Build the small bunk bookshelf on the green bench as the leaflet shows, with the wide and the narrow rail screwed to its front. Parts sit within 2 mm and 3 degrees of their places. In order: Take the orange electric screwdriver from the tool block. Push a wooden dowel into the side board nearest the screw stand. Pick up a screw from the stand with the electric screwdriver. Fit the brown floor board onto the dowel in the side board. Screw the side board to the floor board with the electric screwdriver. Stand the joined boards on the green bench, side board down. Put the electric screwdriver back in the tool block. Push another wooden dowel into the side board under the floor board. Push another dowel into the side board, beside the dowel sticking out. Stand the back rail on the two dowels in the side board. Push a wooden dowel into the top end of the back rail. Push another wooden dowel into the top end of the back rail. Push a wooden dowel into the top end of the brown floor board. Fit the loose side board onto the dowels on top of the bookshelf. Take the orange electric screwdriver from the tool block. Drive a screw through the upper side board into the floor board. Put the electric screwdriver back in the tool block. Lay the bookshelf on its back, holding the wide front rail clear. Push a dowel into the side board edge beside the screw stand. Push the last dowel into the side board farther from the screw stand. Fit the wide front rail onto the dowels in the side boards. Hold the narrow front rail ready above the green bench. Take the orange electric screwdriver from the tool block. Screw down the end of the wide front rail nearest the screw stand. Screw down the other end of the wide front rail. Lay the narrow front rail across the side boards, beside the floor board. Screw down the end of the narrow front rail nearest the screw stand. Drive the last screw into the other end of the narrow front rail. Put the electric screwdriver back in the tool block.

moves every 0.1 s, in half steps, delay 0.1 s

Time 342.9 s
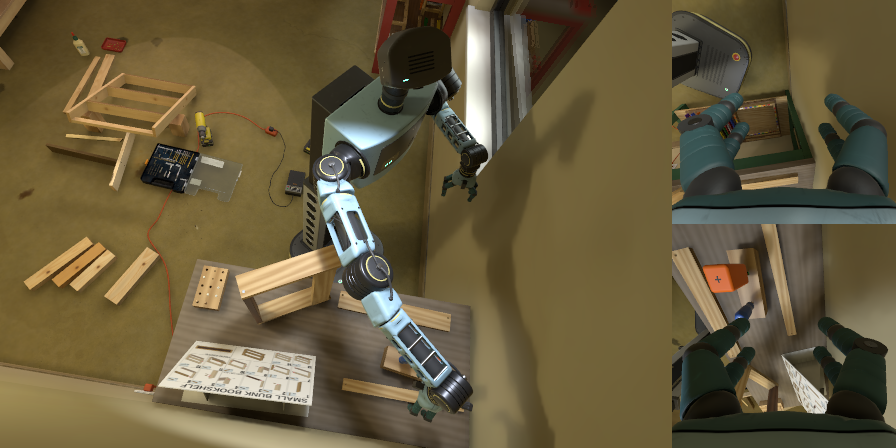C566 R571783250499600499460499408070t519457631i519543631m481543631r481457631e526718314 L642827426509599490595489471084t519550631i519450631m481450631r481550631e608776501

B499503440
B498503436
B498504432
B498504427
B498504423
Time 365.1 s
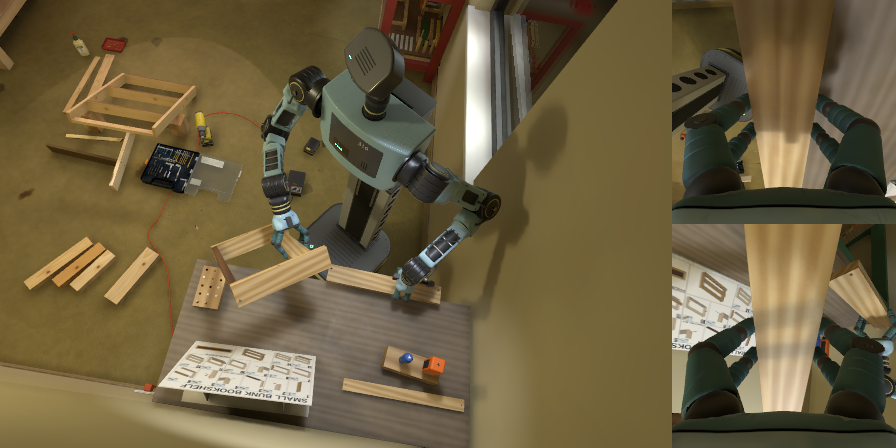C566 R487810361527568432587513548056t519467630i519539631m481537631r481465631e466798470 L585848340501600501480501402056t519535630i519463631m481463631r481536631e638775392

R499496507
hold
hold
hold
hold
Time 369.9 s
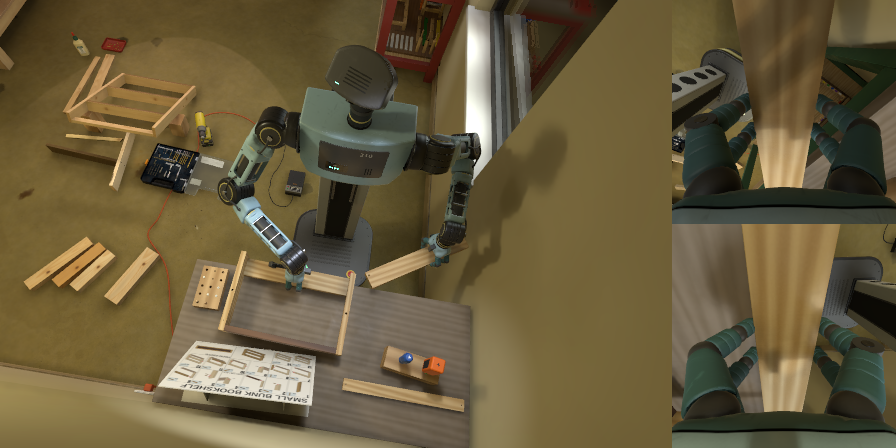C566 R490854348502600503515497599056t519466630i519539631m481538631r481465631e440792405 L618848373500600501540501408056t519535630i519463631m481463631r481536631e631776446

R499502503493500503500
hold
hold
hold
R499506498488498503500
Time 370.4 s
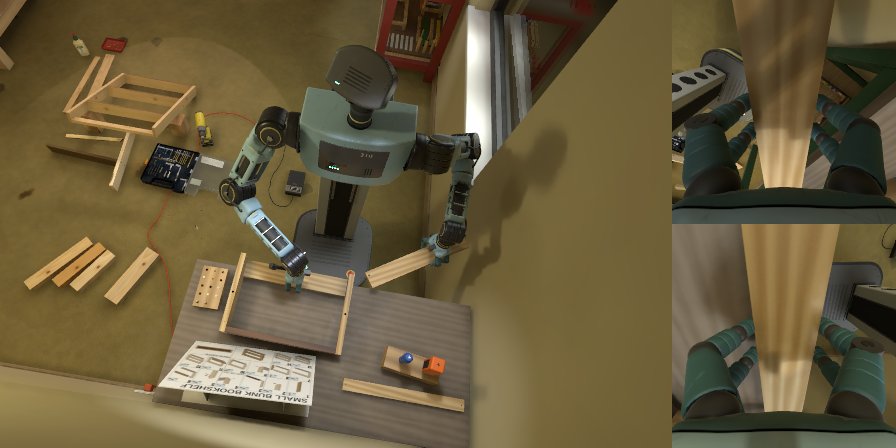C566 R490856348501600503515497599056t519466630i519539631m481538631r481465631e440793405 L618848373500600501540501408056t519535630i519463631m481463631r481536631e631776446

R498520496484494502500
R498526496484494502500
R499522498
hold
R499502503
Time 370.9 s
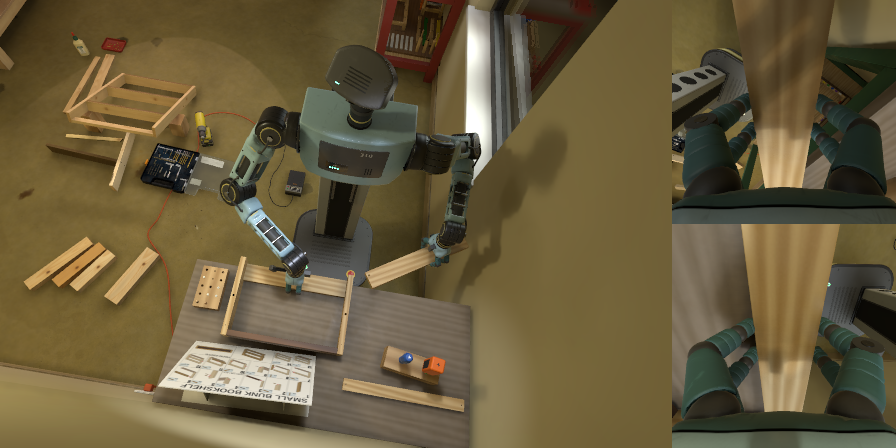C566 R489861347500600499512502599056t519466630i519539631m481538631r481465631e441793406 L618848373500600501540501408056t519535630i519463631m481463631r481536631e631776446

hold
hold
hold
R499486503500500500500
hold
hold
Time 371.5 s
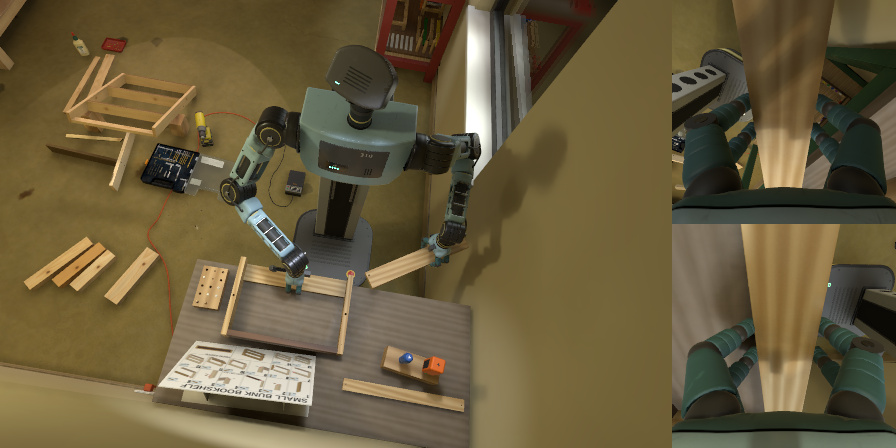C566 R489861347500600500512500599056t519466630i519539631m481538631r481465631e441793405 L618848373500600501540501408056t519535630i519463631m481463631r481536631e631776446

R501494502
hold
R501508502t500532490i501448477m501449477r501549476
Rt500510499i500483498m500483498r500516497
Rt500499500i500501500m500501500r500499500
R499498503t500497500i500503500m500503500r500497500
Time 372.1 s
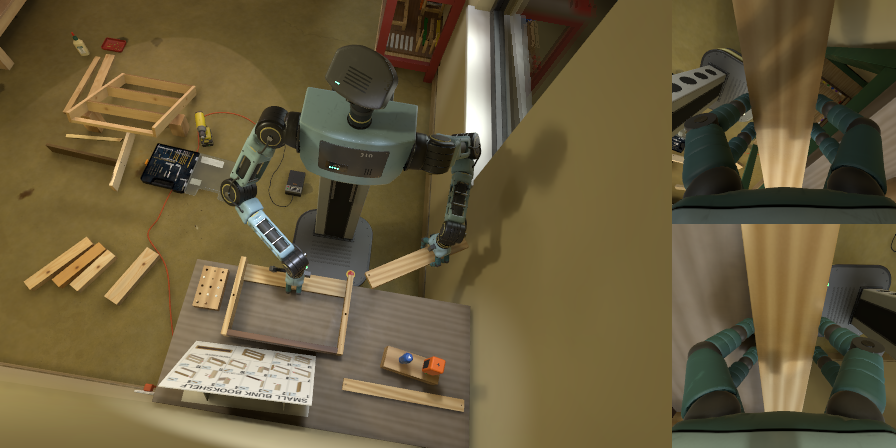C566 R489862347500600499512501599058t519465630i519540631m481539631r481464631e441793405 L618848373500600501540501408056t519535630i519463631m481463631r481536631e631776446

Rt500494500i500505500m500505500r500494500
Rt500484501i500513500m500514500r500485500
Rt500486501m500512500r500487500
Rt500492500i500504500m500505500r500492500
Rt500499500r500498500
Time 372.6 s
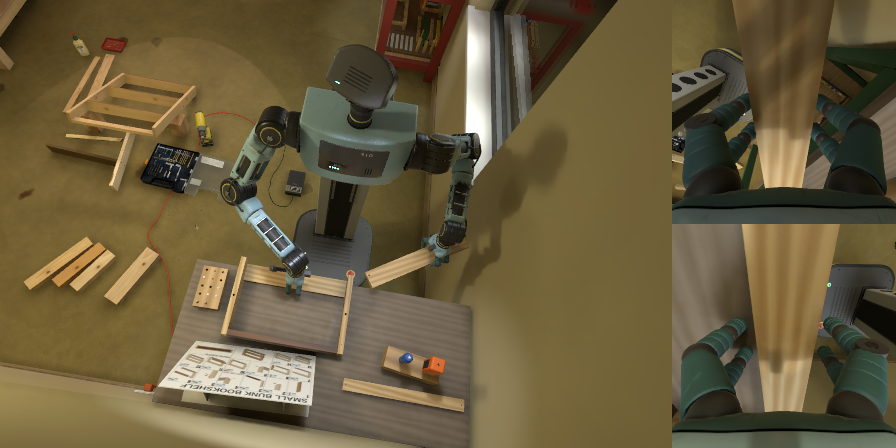C566 R489861347500600498512502599086t519450631i519552631m481551631r481451631e441793406 L618848373500600501540501408056t519535630i519463631m481463631r481536631e631776446

hold
R499494503498500501500
R499480503494500500500
R499460503
R500438504
R500422504
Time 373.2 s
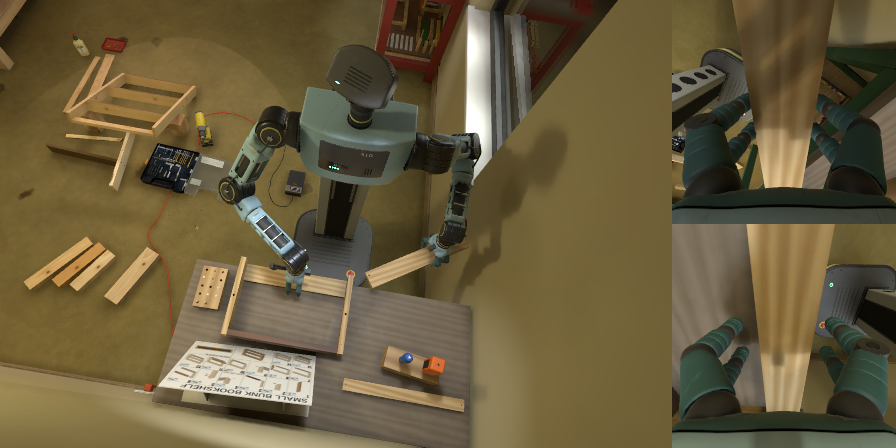C566 R489856347499600495512505599084t519450631i519550631m481550631r481450631e439792406 L618848373500600501540501408056t519535630i519463631m481463631r481536631e631776446

R500422504
R500434504
R500458504
R499480503
hold
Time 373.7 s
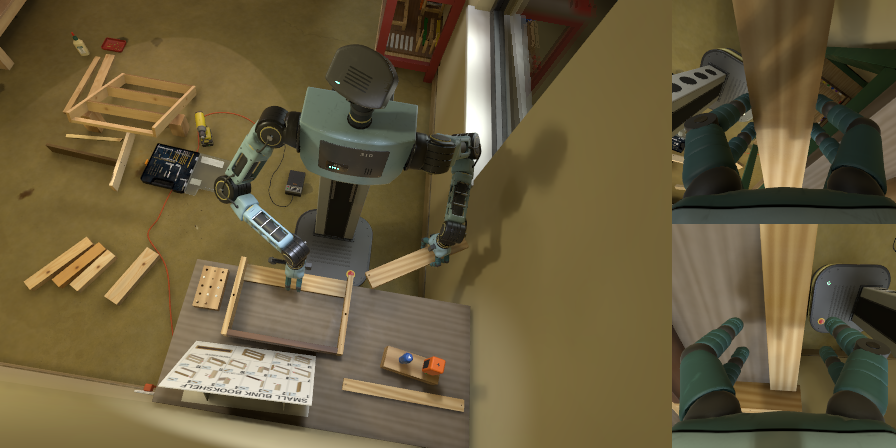C566 R490844348499600495512505599084t519450631i519550631m481550631r481450631e436790405 L618848373500600501540501408056t519535630i519463631m481463631r481536631e631776446

hold
hold
hold
R471496492497508497500t500507500i500494500m500494500r500506500
R441494483493518494500t500512500i500489500m500489500r500511500
R406492471490528491500t500512500i500489500m500489500r500511500
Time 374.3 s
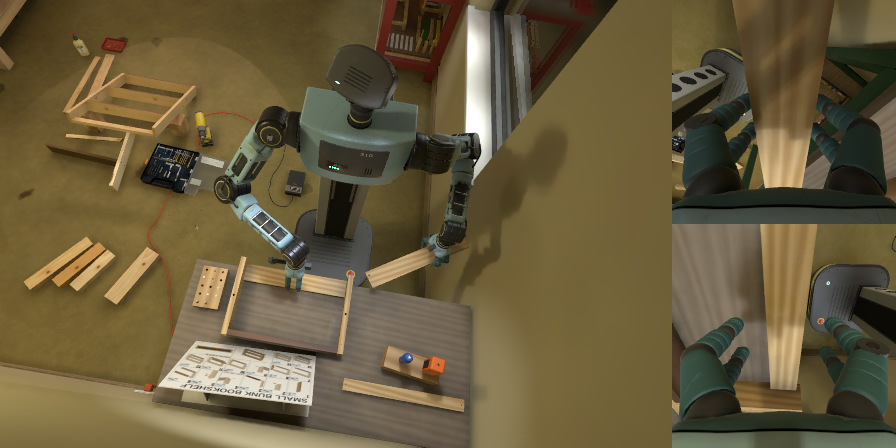C566 R487843347500600495515505599078t519454631i519548631m481548631r481453631e434789406 L618848373500600501540501408056t519535630i519463631m481463631r481536631e631776446

R386490464488534487500t500512500i500489500m500489500r500511500
R376490460488536486500t500512500i500489500m500489500r500511500
R373488459489536483500t500512500i500488500m500488500r500512500
R373490459489538483500t500512500i500488500m500488500r500512500
R372488457489538483500t500511500i500487500m500487500r500513500e467472531
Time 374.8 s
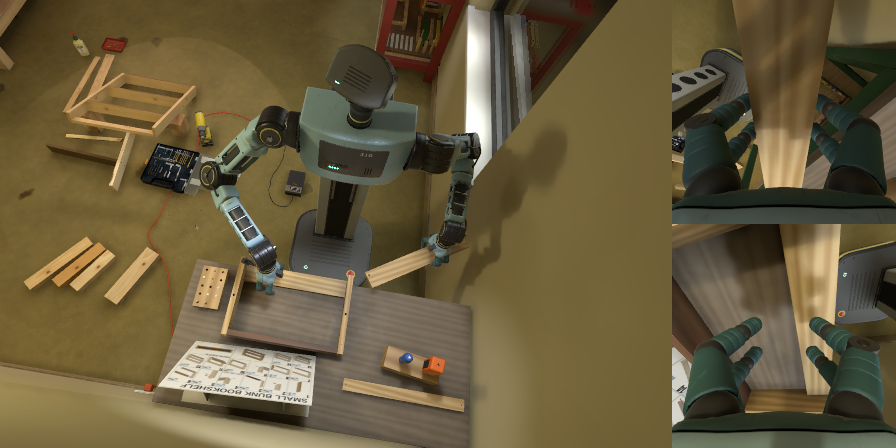C566 R463841339508599486539510591041t519473631i519531632m481531632r481470632e422781415 L618848373500600501540501408056t519535630i519463631m481463631r481536631e631776446

R372488457491538482500t500506500i500488500m500488500r500512500
R371488458491536482500t500504500i500494500m500494500r500506500
R371488458491536482500t500505499i500494498m500494498r500506498
R371490459492536481500t500513495i500481492m500481492r500519492
R373490459492536481500t499500500i500498500m500498500r500501500
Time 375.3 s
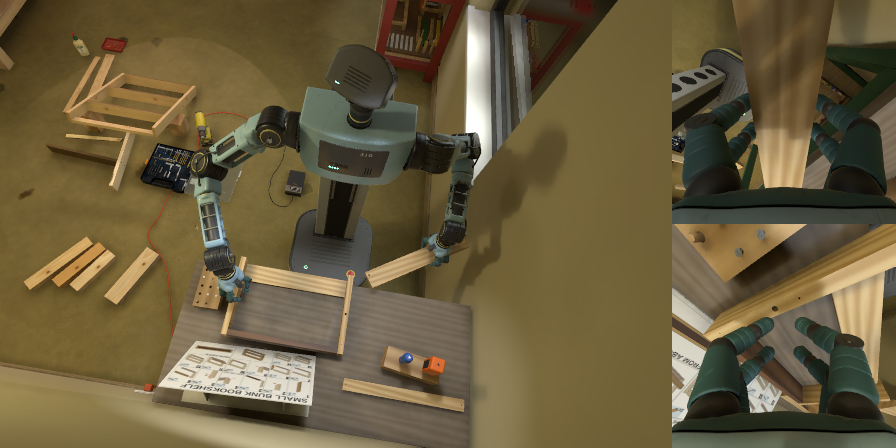C566 R433839328517596476566507575010t519487630i519514629m481514629r481486629e418777417 L618848373500600501540500408056t519535630i519463631m481463631r481536631e631776446

R380494460492536481500
R403512468494528485500t500494502i500508503m500508503r500492503
R433528478495520489500
R465526488
R488516496t500499500
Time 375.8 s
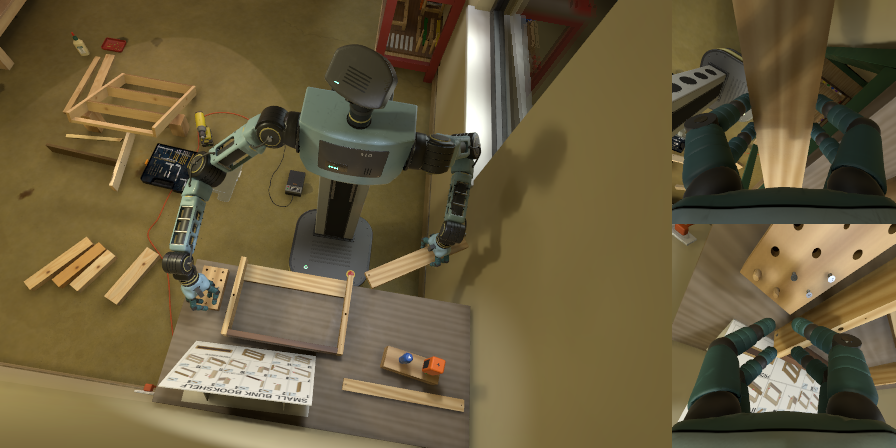C566 R414841322523592469579501561017t519484631i519516631m481516631r481483631e419777412 L618848373500600501540500408056t519535630i519463631m481463631r481536631e631776446

hold
hold
hold
hold
hold
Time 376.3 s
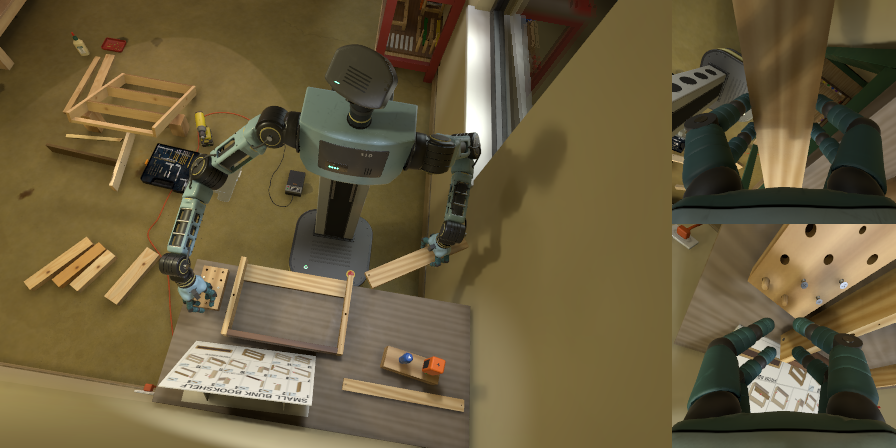C566 R413843321522592468580501560018t519483631i519517631m481517631r481483631e420777411 L618848373500600501540501408056t519535630i519463631m481463631r481536631e631776446

hold
R503498503
hold
R503498503
hold
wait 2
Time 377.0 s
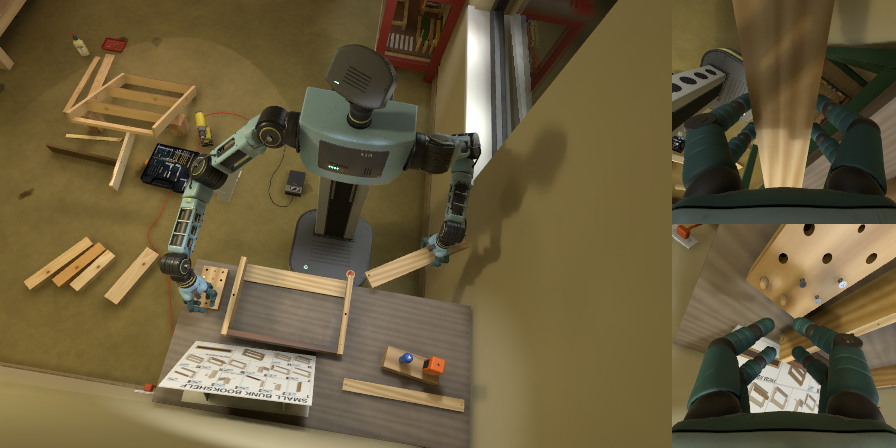C566 R414843321522592468580501560018t519483631i519517631m481517631r481483631e420777412 L618848373500600501540501408056t519535630i519463631m481463631r481536631e631776446

R498516501502500499500
R498534501504500498500
R498548501
R498548501
R499534503
hold
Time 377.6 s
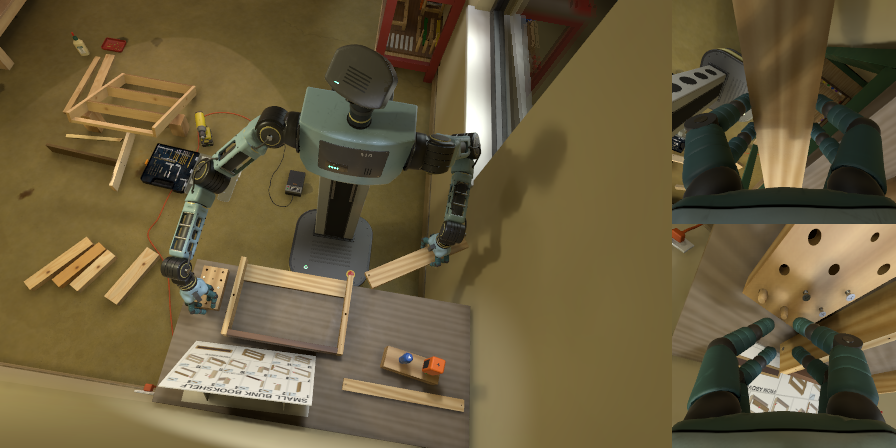C566 R413851321523593470580499560018t519483631i519517631m481517631r481483631e423780408 L618848373500600501540501408056t519535630i519463631m481463631r481536631e631776446

hold
hold
hold
Rt500504500i500495500m500495500r500504500
hold
